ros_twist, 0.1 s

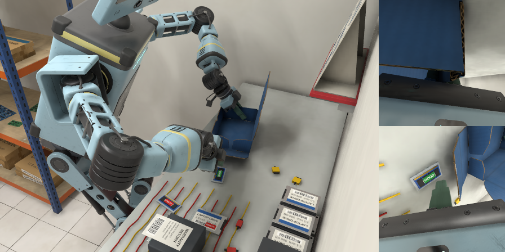R 457 -171 64, 30 53 -80, 13 80 58, 0. L 539 194 28, 65 -4 -76, 17 98 9, 12. Base. Camera 477 -1034 806, -11 82 -57, 99 14 -1

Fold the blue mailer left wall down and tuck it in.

right_twist: {linear: {x: 0.000, y: 0.000, z: 0.000}, angular: {x: 0.00, y: 0.00, z: 0.00}}
right_gripper: {position: 0.001}
left_twist: {linear: {x: 0.000, y: -0.010, z: -0.030}, angular: {x: -0.01, y: -0.12, z: 0.01}}
left_gripper: {position: 0.009}
cmd_vel: {linear: {x: 0.000, y: 0.000}, angular: {z: 0.00}}
